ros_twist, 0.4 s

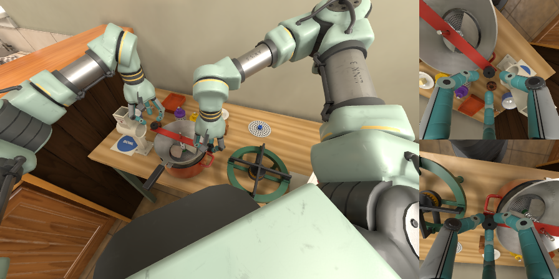R 371 -156 176, 0 0 -100, 91 41 0, 21, tips 0 -17 147, 16 9 146, -17 10 146. L 557 4 218, 0 0 -100, -44 90 0, 43, tips 0 30 146, 25 -15 146, -26 -15 147. Base. Head -24 52. Camera 96 -32 605, 56 -25 -79, -41 -91 0

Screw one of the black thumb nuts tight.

right_twist: {linear: {x: 0.001, y: 0.002, z: 0.000}, angular: {x: -0.02, y: 0.01, z: 0.00}}
right_gripper: {position: 0.006}
right_thumb: {thumb_x: 0.000, thumb_y: 0.000, thumb_z: 0.000}
right_index: {index_x: 0.000, index_y: 0.000, index_z: 0.000}
right_middle: {middle_x: 0.000, middle_y: 0.000, middle_z: 0.000}
left_twist: {linear: {x: 0.000, y: -0.002, z: -0.016}, angular: {x: 0.01, y: 0.00, z: 0.61}}
left_gripper: {position: 0.043}
left_thumb: {thumb_x: 0.000, thumb_y: 0.000, thumb_z: 0.000}
left_index: {index_x: 0.000, index_y: 0.000, index_z: 0.000}
left_middle: {middle_x: 0.000, middle_y: 0.000, middle_z: 0.000}
cmd_vel: {linear: {x: 0.000, y: 0.000}, angular: {z: 0.000}}
head: {pan: 0.00, tilt: 0.00}
